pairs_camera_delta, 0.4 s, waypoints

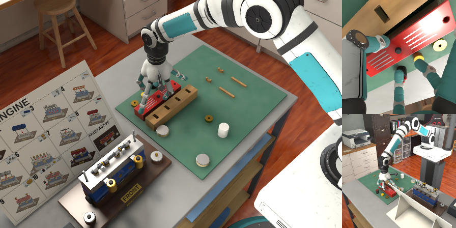R -48 -82 1198, -1 63 78, -72 -54 43, 58, tips 0 -37 147, 113 -36 129, 22 30 146, -22 30 146, -109 -35 133. Base. Camera 951, 1 -63 -78

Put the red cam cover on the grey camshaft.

position x=-1 y=-1 z=+1 grip=+1 thumb thumb_x=+0 thumb_y=+0 thumb_z=+0 index index_x=+0 index_y=+0 index_z=+0 middle middle_x=+0 middle_y=+1 middle_z=+0 ring ring_x=+0 ring_y=+0 ring_z=+0 little little_x=-4 little_y=-1 little_z=-4
